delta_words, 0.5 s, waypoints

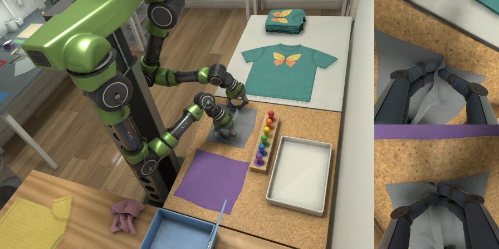R -43 1080 861, -1 100 1, -92 -1 39, 0, tips 0 -5 142, 12 10 145, -12 8 145. L 28 1081 1039, -1 100 0, 100 1 -5, 2, tips 0 11 142, 12 -7 144, -12 -8 144. Camera 1096, -15 73 66, 98 20 0

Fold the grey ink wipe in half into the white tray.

R up 3 near 1 tipaway 0 open 23t500480503i500516502m500517502 L down 1 tipaway 0 close 2t500494499i500507499m500507499
